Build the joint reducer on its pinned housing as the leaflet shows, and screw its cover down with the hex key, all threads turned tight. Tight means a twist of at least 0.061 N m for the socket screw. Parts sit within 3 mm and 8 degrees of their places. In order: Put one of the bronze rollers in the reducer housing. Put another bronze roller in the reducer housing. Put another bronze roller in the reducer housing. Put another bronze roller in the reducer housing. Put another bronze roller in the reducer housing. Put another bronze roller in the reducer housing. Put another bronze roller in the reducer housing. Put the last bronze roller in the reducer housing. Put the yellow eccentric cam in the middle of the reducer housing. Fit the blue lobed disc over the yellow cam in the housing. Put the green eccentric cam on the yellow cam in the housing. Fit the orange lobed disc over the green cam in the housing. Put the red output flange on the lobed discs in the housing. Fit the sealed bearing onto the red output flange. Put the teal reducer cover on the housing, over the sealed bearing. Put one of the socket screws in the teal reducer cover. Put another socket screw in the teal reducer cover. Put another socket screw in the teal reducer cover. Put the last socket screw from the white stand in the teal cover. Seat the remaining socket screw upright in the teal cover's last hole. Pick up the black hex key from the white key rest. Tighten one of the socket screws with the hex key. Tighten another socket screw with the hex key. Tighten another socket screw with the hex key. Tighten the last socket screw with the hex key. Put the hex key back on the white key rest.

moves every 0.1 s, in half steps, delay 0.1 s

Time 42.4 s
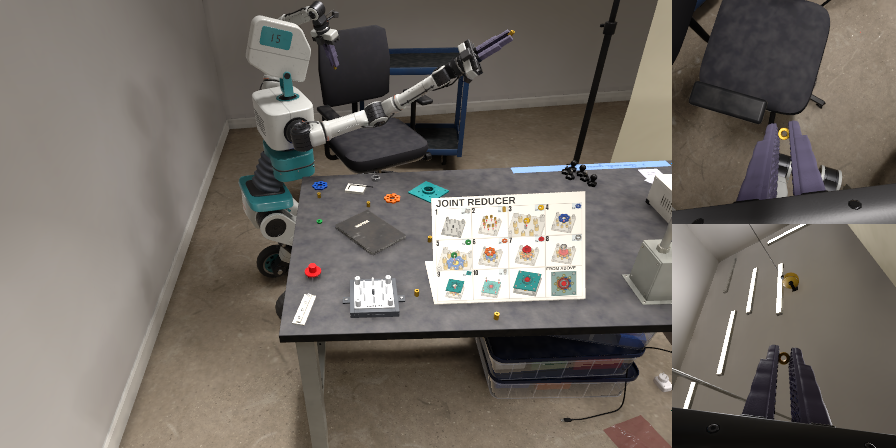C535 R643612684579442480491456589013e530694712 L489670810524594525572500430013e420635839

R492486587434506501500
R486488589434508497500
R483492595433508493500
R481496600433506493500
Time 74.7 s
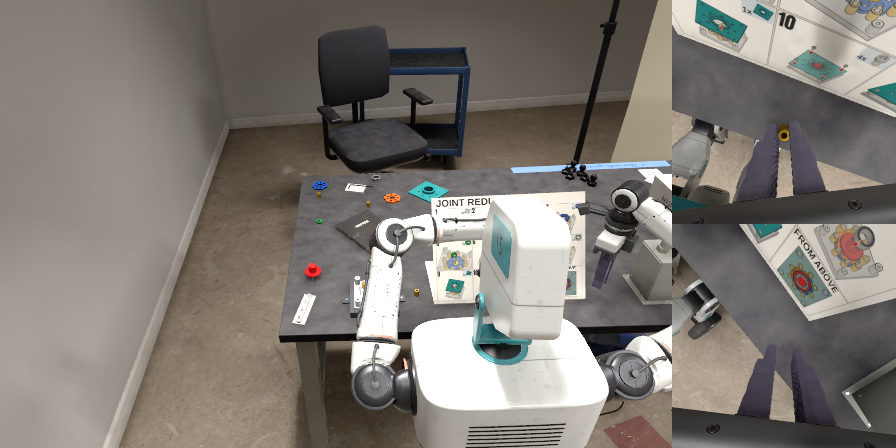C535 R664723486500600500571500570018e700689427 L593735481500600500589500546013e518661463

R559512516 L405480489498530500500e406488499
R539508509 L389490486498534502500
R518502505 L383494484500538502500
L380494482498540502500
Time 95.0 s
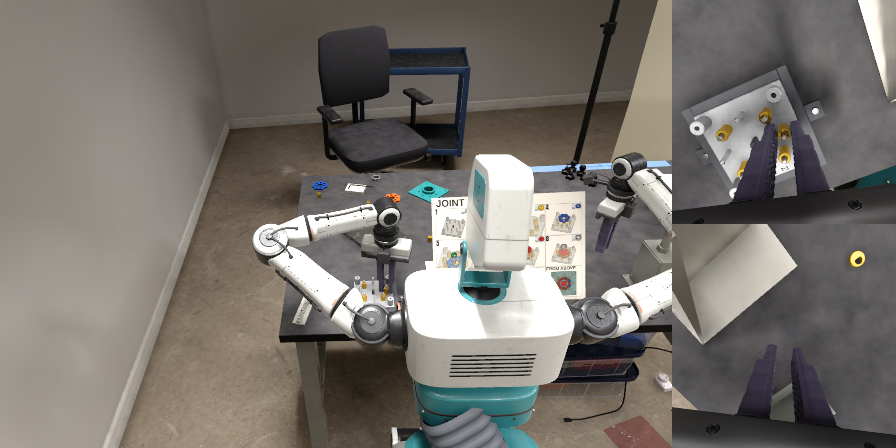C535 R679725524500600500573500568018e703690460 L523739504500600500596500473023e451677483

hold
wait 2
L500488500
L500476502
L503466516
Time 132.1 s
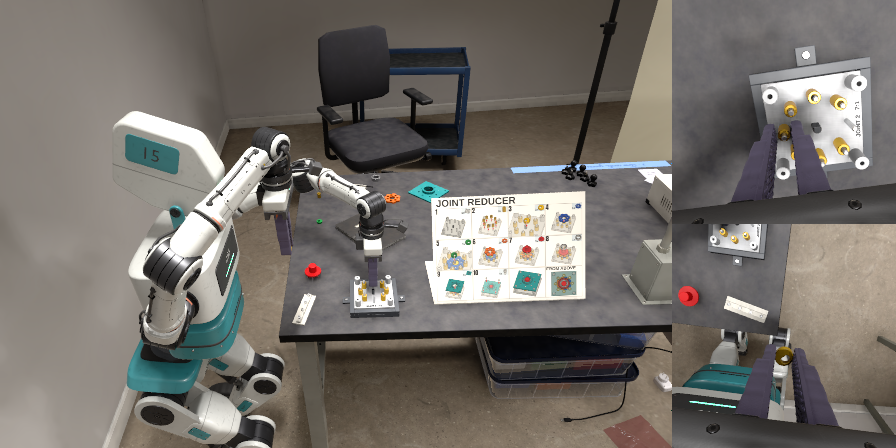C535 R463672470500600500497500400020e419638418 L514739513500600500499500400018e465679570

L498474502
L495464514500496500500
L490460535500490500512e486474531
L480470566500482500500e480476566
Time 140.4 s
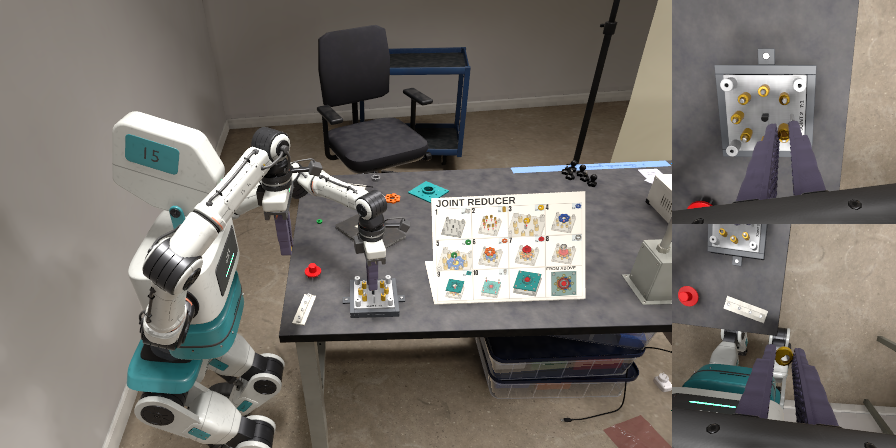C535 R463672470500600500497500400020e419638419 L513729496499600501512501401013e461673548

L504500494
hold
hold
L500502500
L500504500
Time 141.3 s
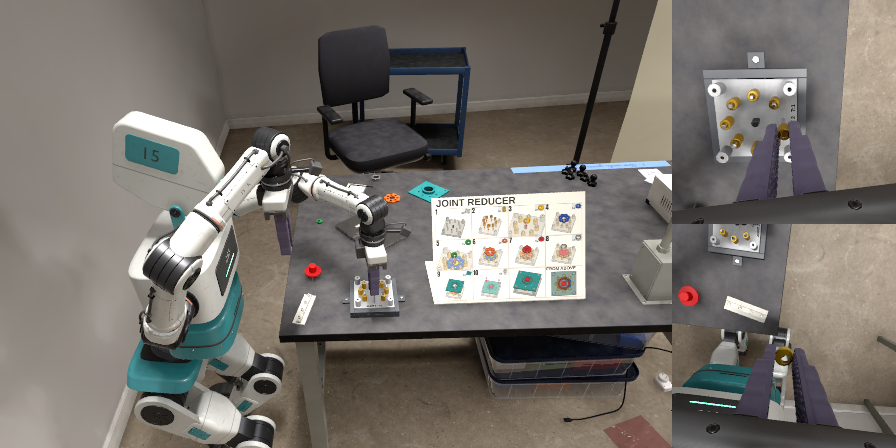C535 R463672470500600500497500400020e419638418 L514732495500600500512500401013e462674548

L500528500
L500526500
L500520500
L500512500500502500510
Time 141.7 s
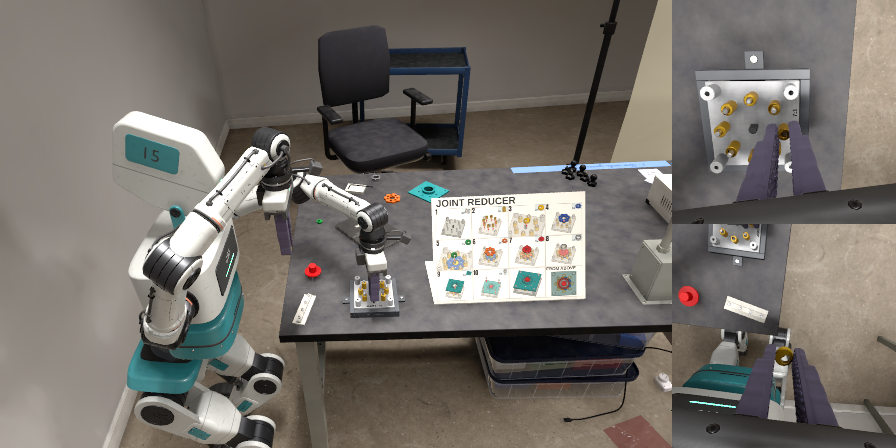C535 R463672470500600500497500400020e419638418 L514738495500600500512500401013e463676550

L502504500500502500505
hold
L500500500
hold
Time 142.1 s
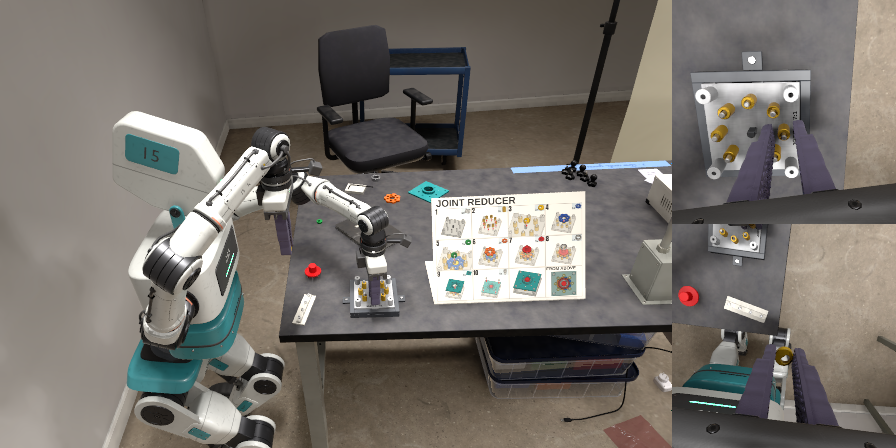C535 R463672470500600500497500400020e419638418 L514739495500600500511500401022e463677550

hold
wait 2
L500490500
R502502502 L500478502
R511512507500504500500 L501464514
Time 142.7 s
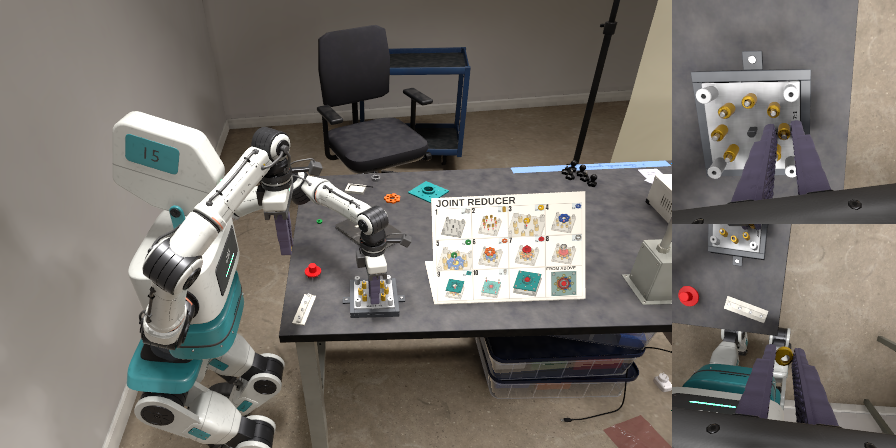C535 R463672470500600500497500400020e419638419 L514737495500600500511500401018e463676550

R523526514500510500500 L502458530e491474521
R542548527500518500500 L506464560e493470549
R559566538500524500500 L506474584
R569578547500528500500e558524528 L509482602
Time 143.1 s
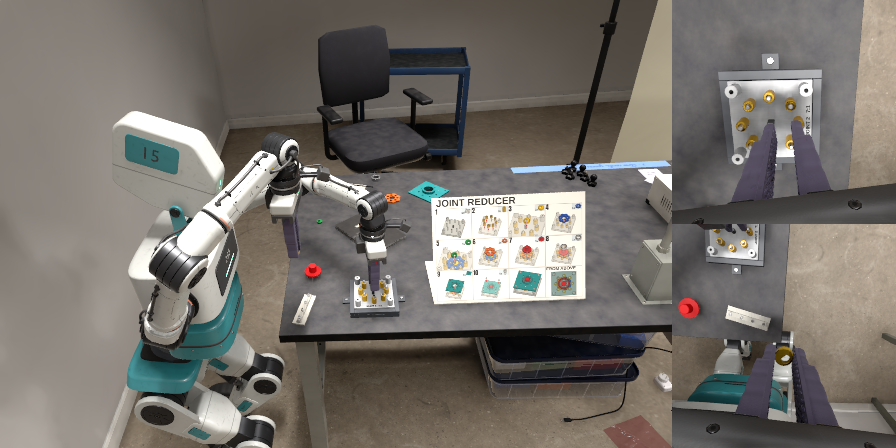C535 R469680475500600500487500401020e425639423 L514729505500600500511500401018e462670560

R576582549500530498500 L510486610
R576582549500532498500 L510486614
R576582549502532498500 L508484614e482490581
R576584549502532498500 L508484614e479490574
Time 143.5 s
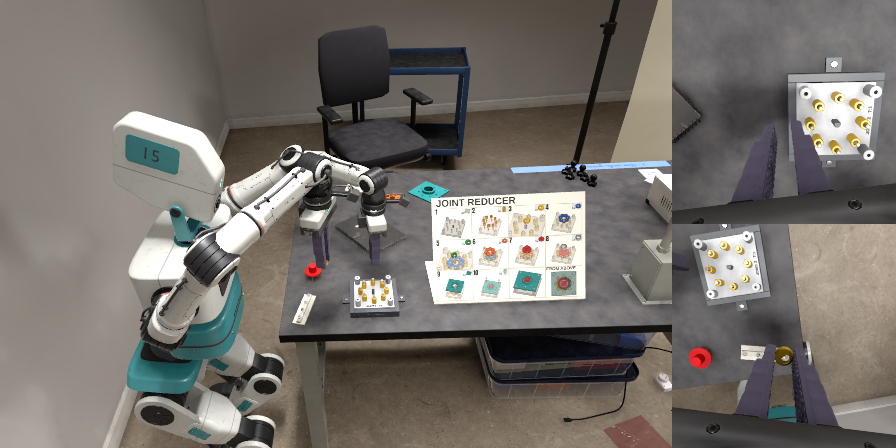C535 R486698486500600499464499407020e438645432 L516726529500600500511500401018e459668580

R575584547502532498500e562550550 L508484612e479498568
R576584549500532498500e562558554 L509486606e480502558
R576584549500530498500e552558563 L508486594e483502547
R571578543502528498500e548566559 L505488570e486502531
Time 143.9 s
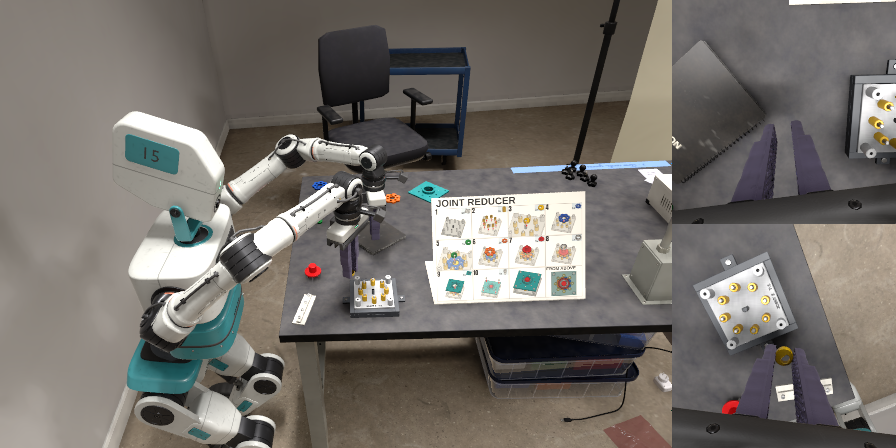C535 R502717497499600499443499418020e451657446 L518722553500600500511500401018e455668593

R561570538502524498500e540566553 L503494542e491502517
R544550527502518498500 L501496518
R527530516500510498500 L500498506
R512512505500504498500
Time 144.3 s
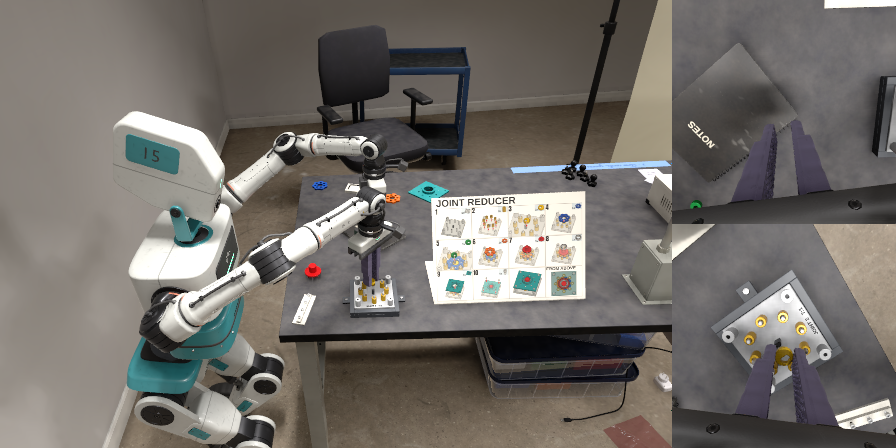C535 R514731504499600500430500428020e457669456 L519721561500600500511500401018e454668596

hold
hold
R500500500
hold
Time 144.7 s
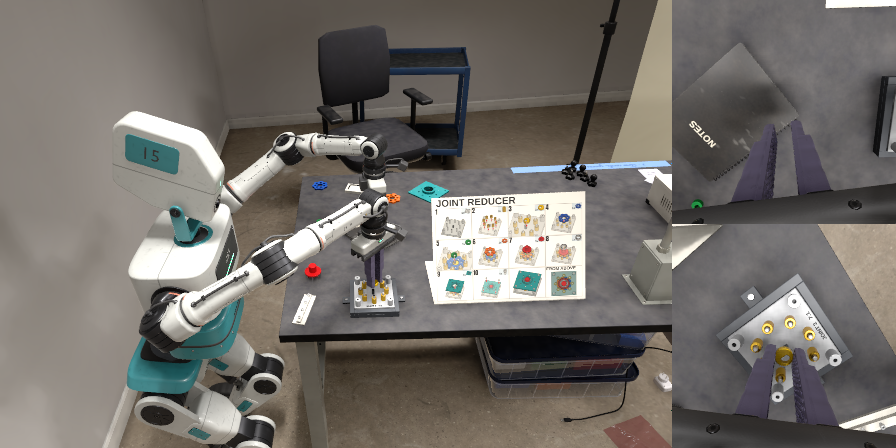C535 R514732504500600500430500429020e457669455 L519721561500600500511500401018e454668596

R498502500
R498504500
R500512500
R500522500
R500526500
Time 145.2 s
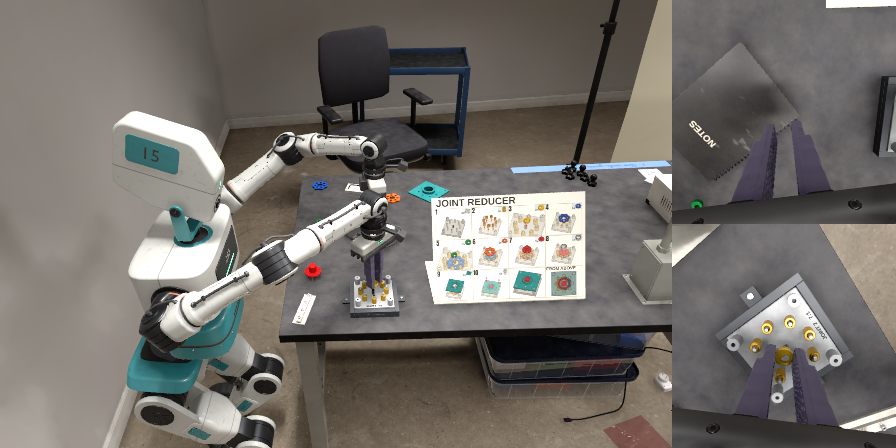C535 R514734504500600500430500429020e458669455 L519721561500600500511500401018e454668596

R498526500
R500524502
R500520500
R500514500
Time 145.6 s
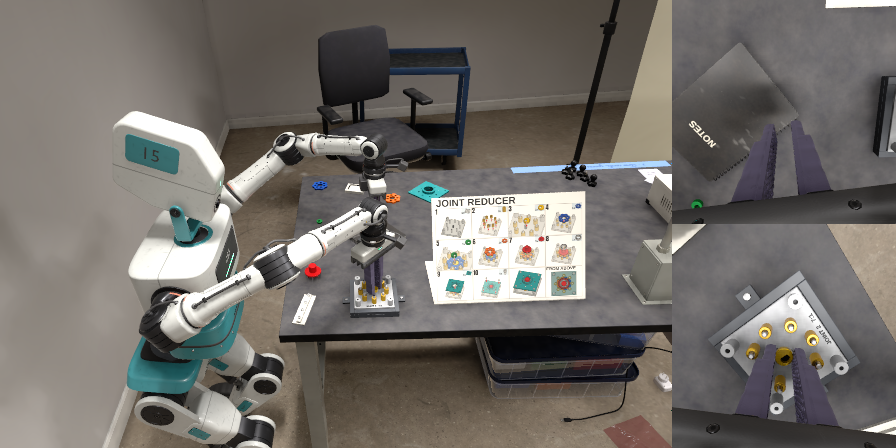C535 R514739504500600500430500429020e459671453 L519721561500600500511500401018e454668596

R500508500500500500510
R500504500500500500505
R500502500
R500502500
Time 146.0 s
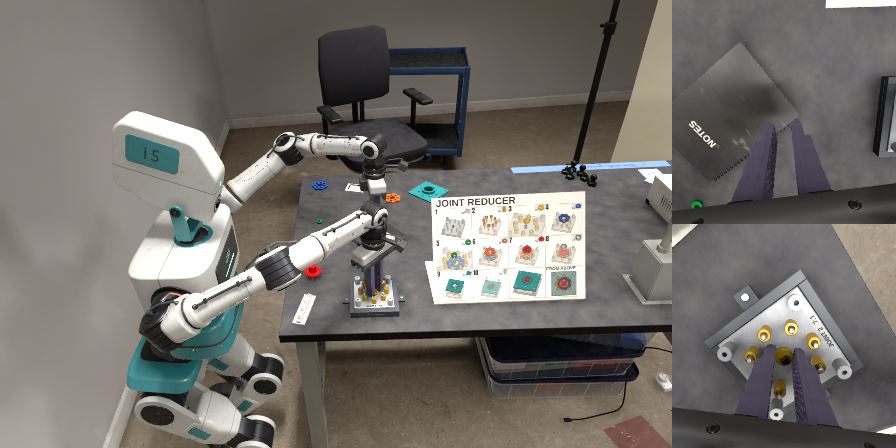C535 R514741504500600500430500429022e459671453 L519721561500600500511500401018e454668596

hold
hold
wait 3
R500490500 L493502515500500500540
R500478500 L484504535500500500540
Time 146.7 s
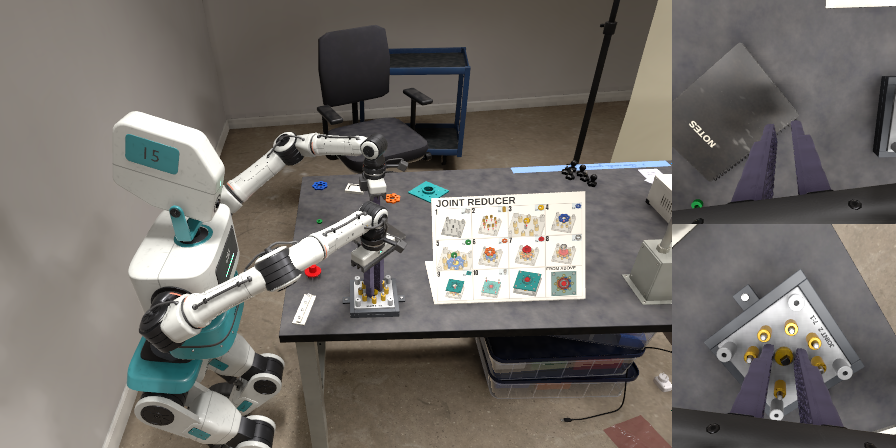C535 R514741504500600500430500429025e459671453 L518721562500600500511500401018e453668597

R500464498 L472508564500500500540
R501452490e490480503 L462512585500500500540
R504446472e487476489 L455514599500502500540
R505448452e490478475 L451514608500502500531
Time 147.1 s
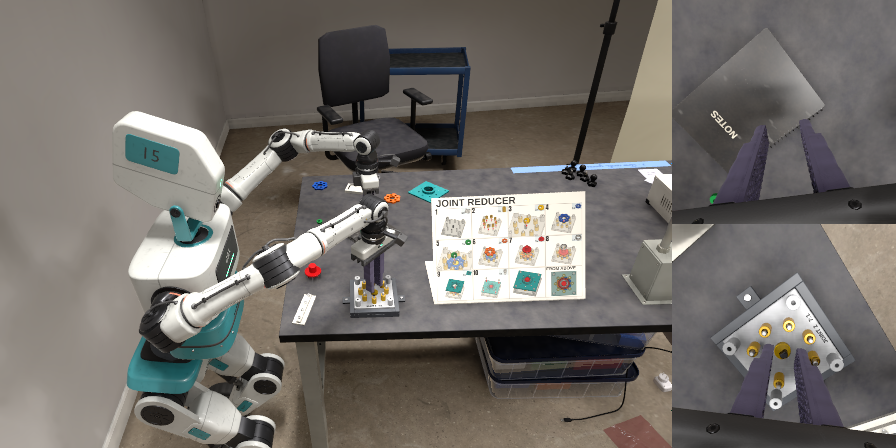C535 R514732503500600500430500429025e457667453 L512723577500600500511500401057e444671612

R508454437e492480464 L451516608
R508462435 L451516608
R507472449 L451514610500502502500e438528556
R506482468 L451514610e439528548
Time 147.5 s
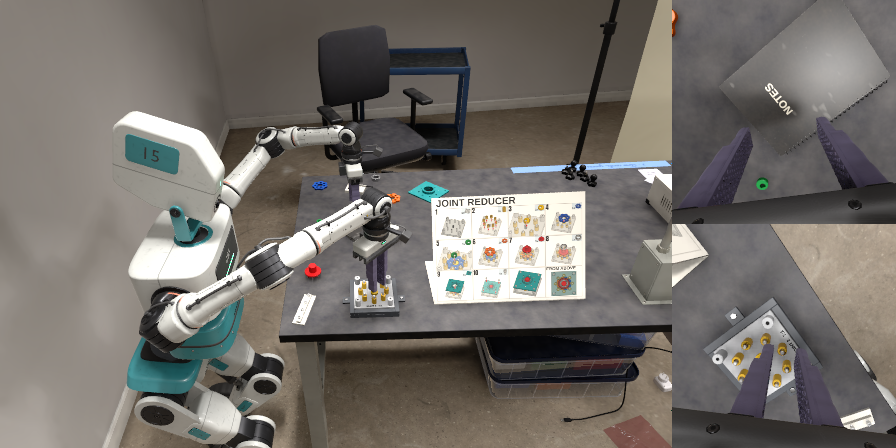C535 R516723489500600500430500429025e455664445 L500727601501600500510500401079e429677627

R503492484 L451516610e439536544
L451516610e444538538
R500500500 L451516610502502500500e448536532
L451516608e452532525
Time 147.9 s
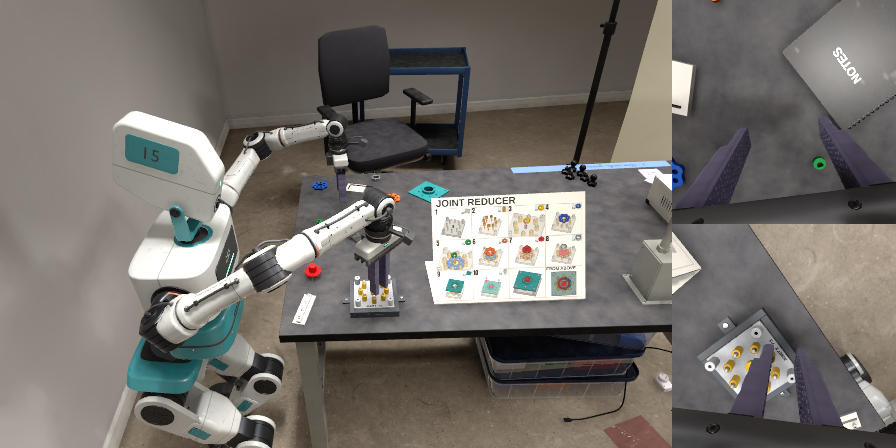C535 R517721486500600500430500429025e455664444 L489730626500600499509499400079e416686636

L451514608
L451514610502502502500
L453514609
L453516605
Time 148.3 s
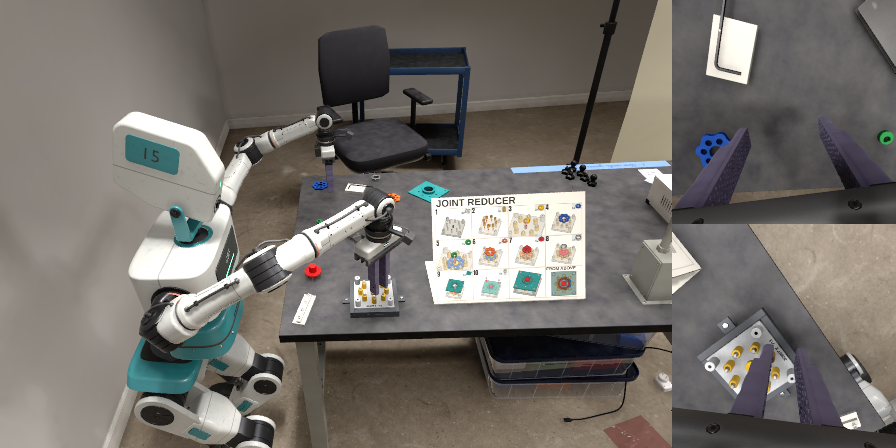C535 R517721486500600500430500429025e455664444 L478733650500600499507499400079e408693640

L460520591
L469522572
L483518545
L493514521502500500500
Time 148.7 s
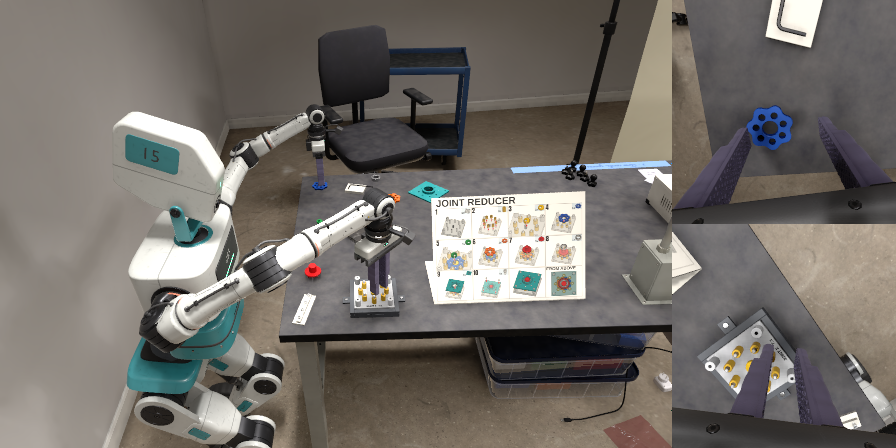C535 R517721486500600500430500429025e455664444 L470738668500600499508499400079e405697641

R500500500 L498508506
hold
hold
L500508502
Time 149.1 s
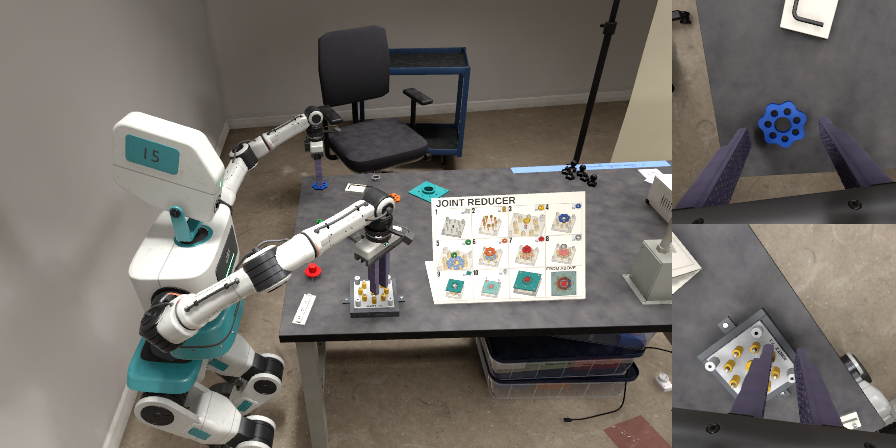C535 R517721486500600500430500429025e455664444 L470739669500600500507500400079e404697641

L500518502
L500528502
L500532500
L500526500
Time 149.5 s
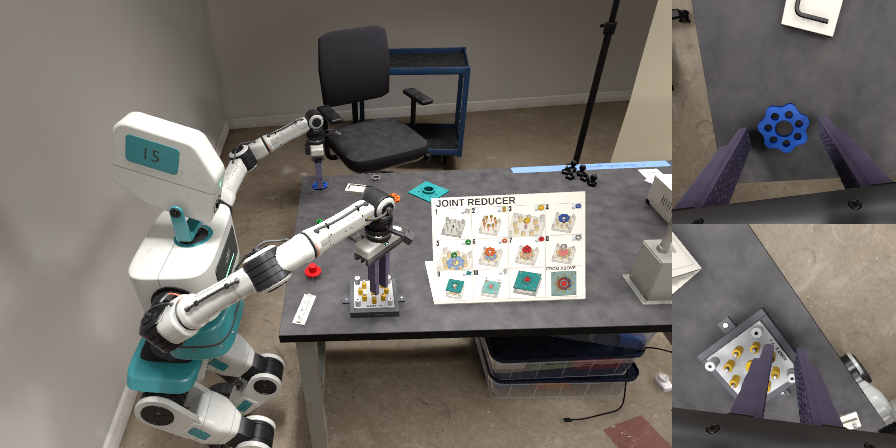C535 R517721486500600500430500429025e455664444 L470745670500600500507500400079e403699641

L500516500
L500508500
L500502500
hold
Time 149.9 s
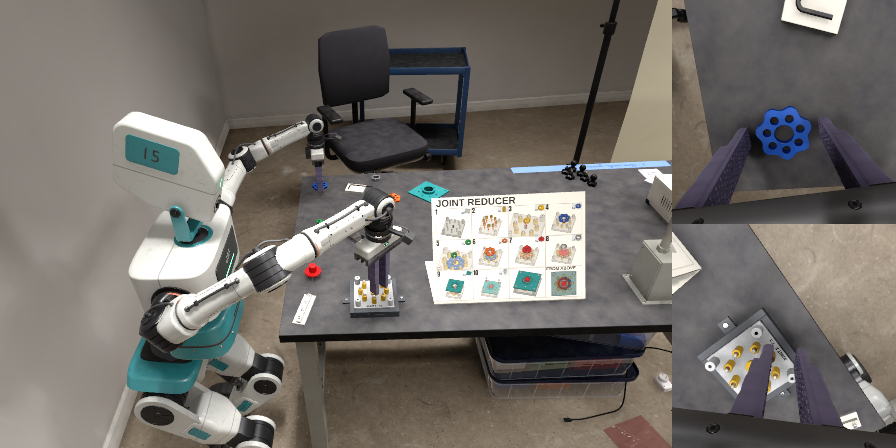C535 R517721486500600500430500429025e455664444 L469747670500600500507500400079e403700642

L500498500500500500460
L500500500500500500460
L500500500500500500460
L500502500500500500460
L500500500500500500490
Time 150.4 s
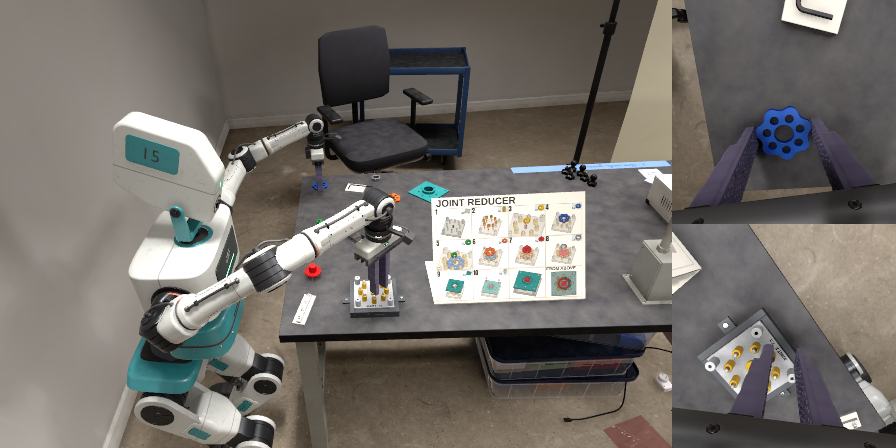C535 R517721486500600500430500429025e455664444 L469747670500600500507500400062e403700642

L500500500500500500490
L500500500500500500490
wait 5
R499500482 L500488500
R499500460 L500472500
R499498428 L500448498
R497500402e481486423 L502434496
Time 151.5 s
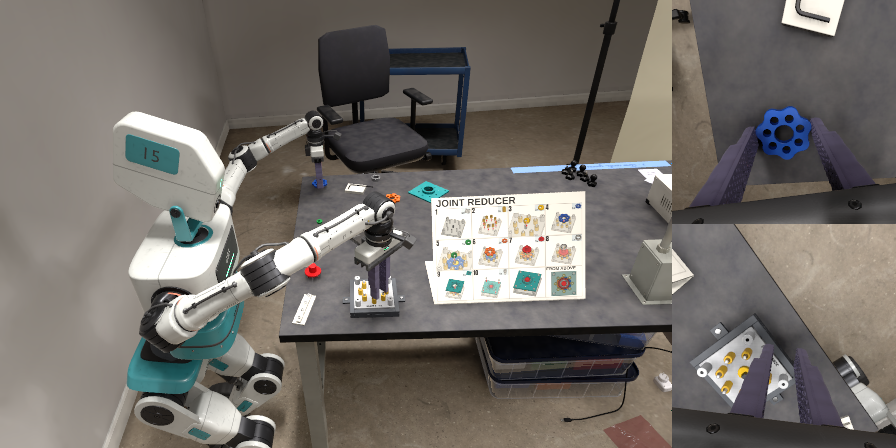C535 R517721478500600500430500429025e454663436 L469741670500600500507500400062e404698641

R496500390e476488419 L505434480
R495500394e477496427 L509446459
R496502420 L519468429500502500500
R499500450 L527488402e504488498
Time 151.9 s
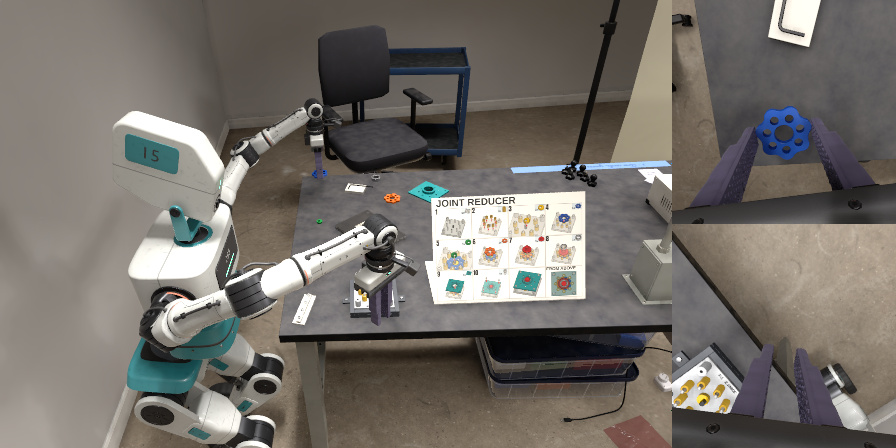C535 R516721456500600501430500429025e449662421 L472730660501600501507501400062e406694640

R500498476 L530500386498502502500
R499500492 L532502380498502500500
L534504377
L534504377496502500500
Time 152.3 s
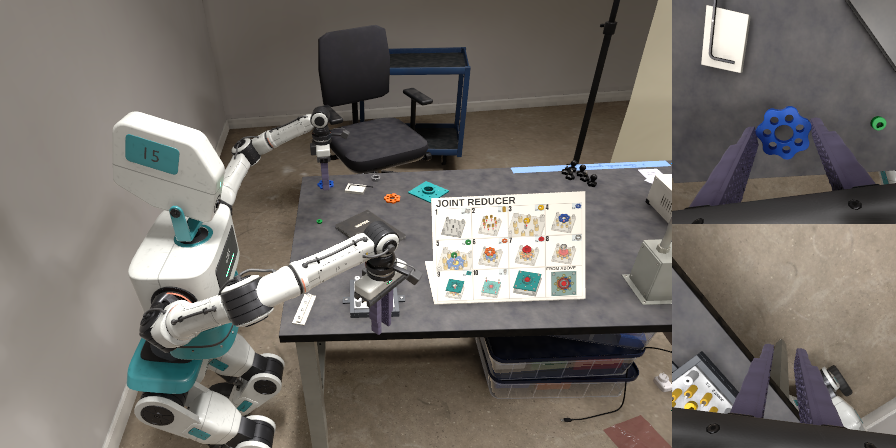C535 R516721453500600500430500429025e449662419 L479730635500600501506501400062e410691639

L532504378e537468483
L532504378498502500500e539464479
R500500500 L534502377e548462473
L533500375e552460466
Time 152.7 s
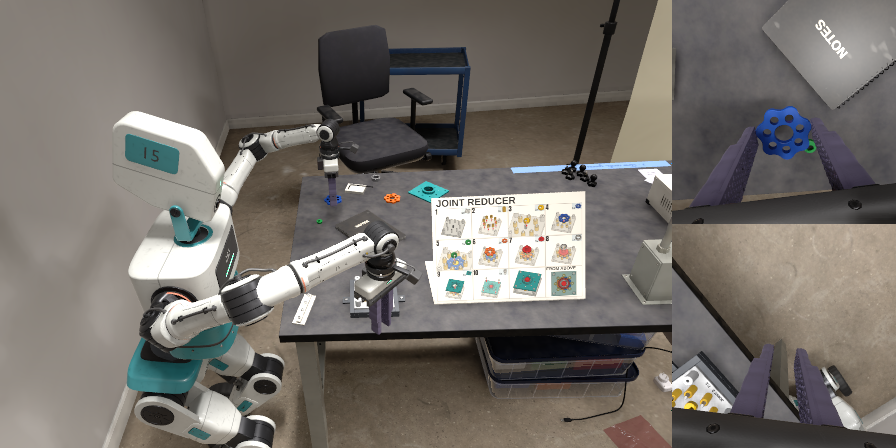C535 R516721453500600500430500429025e449662419 L486730608500600501504501400062e419683634

L533500375498502500500e557460458
L534502377e561464452
L534500377496502498500e562466446
L534500377e564468437
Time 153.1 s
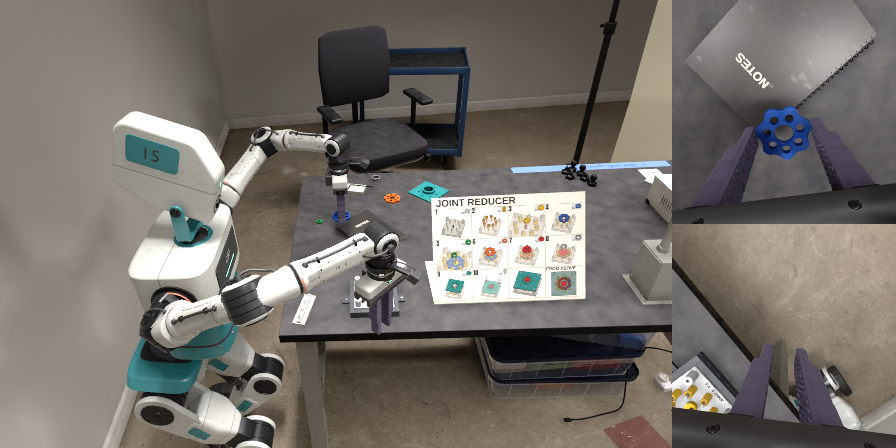C535 R516721453500600500430500429025e449662419 L493730581500600501503501400062e433674623

L534500377498502498500e563470429
L534502377e563474421
L533500375498502500500e560480414
L536500377e558486408
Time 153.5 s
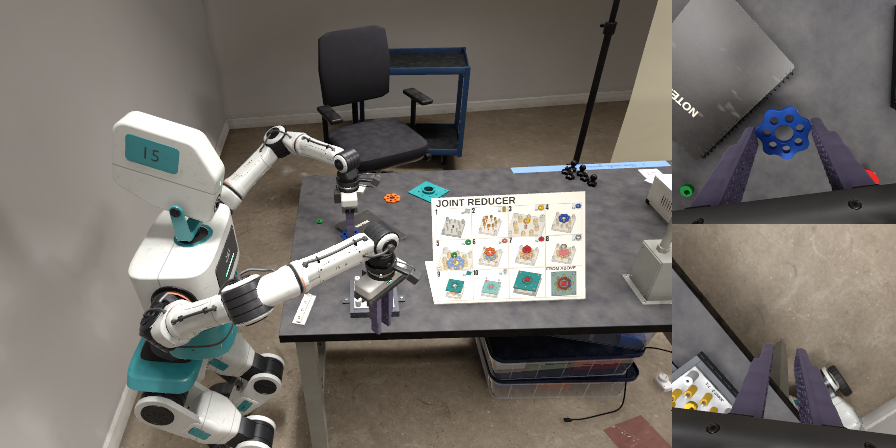C535 R516721453500600500430500429025e449662419 L501730554499600501502501400062e447668606

L534500377498502498500e551490402
L534500377e545496397
L534500377e541502391
L534502379498502498500e534508385
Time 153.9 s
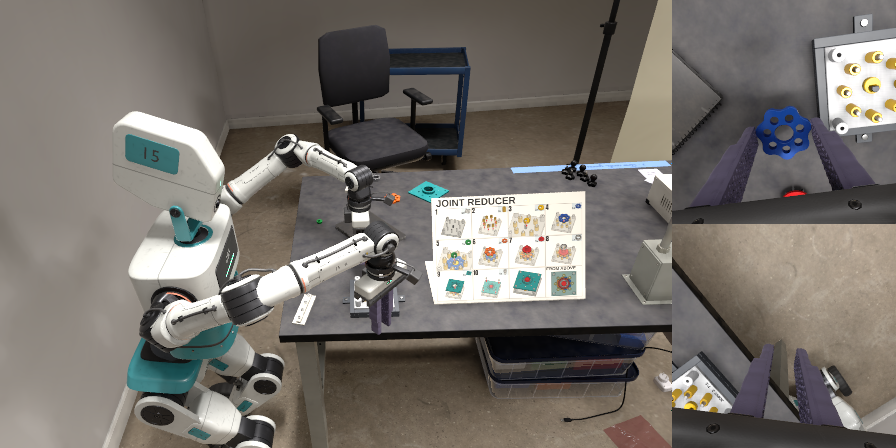C535 R516721453500600500430500429025e449662419 L508730527499600501501501400062e458667582

L532502388
L527504402500502498500
L519506433
L511508463
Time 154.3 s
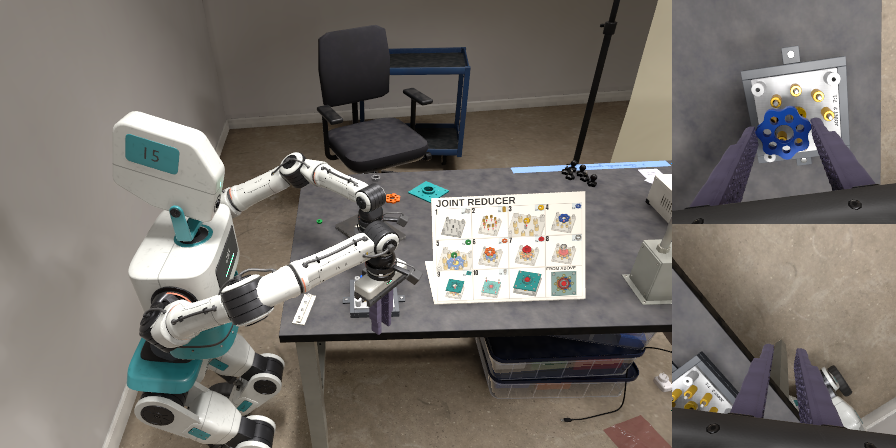C535 R516721453500600500430500429025e449662419 L514731506499600501499501400062e462671560

L507504485
hold
hold
hold
hold
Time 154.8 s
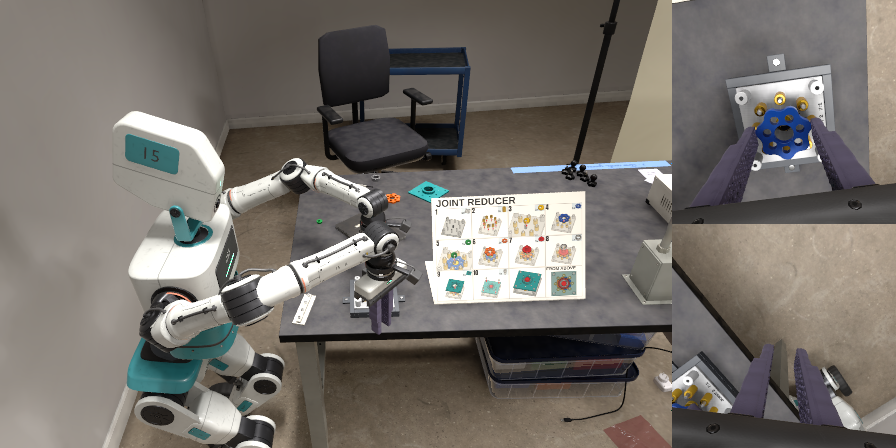C535 R516721453500600500430500429025e449662419 L514732504500600500499500400062e462672558

hold
L500500500
L500504500
L500508500
L500510500
L500510500
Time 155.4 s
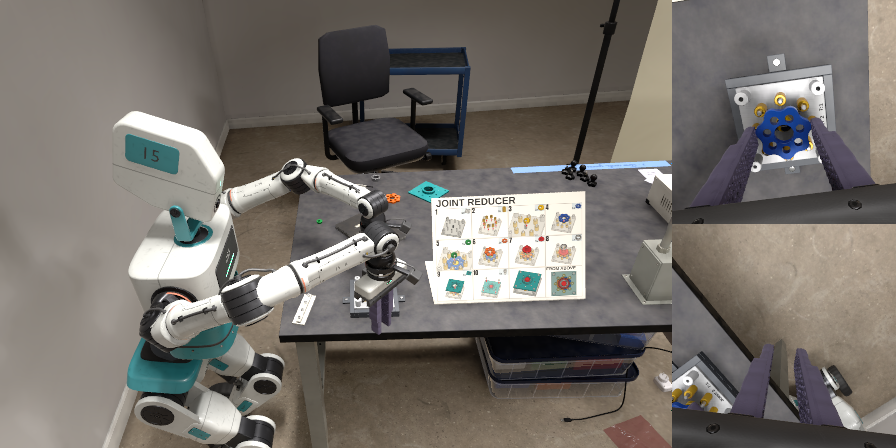C535 R516721453500600500430500429025e449662419 L514733504500600500499500400062e463673558

L500508500500502500510
L500504500500502500509
hold
hold
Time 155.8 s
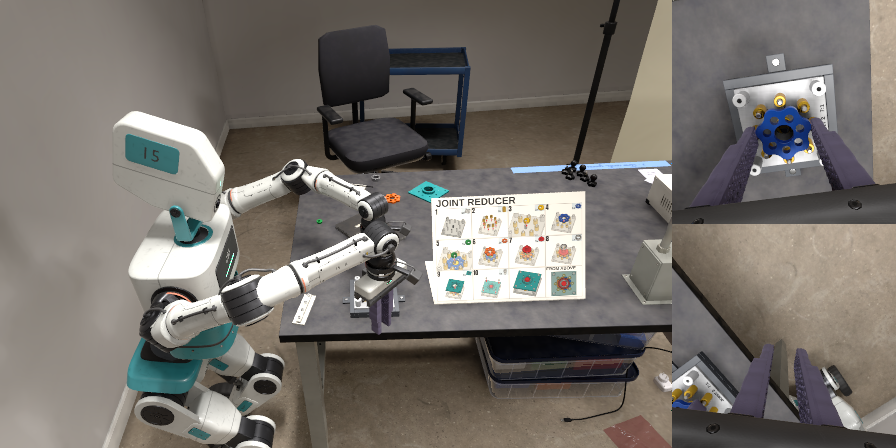C535 R516721453500600500430500429025e449662419 L514734504500600500499500400072e463673558

hold
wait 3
L498492504500502500500
L495482512500508500500
L485480539498522500500e491478549
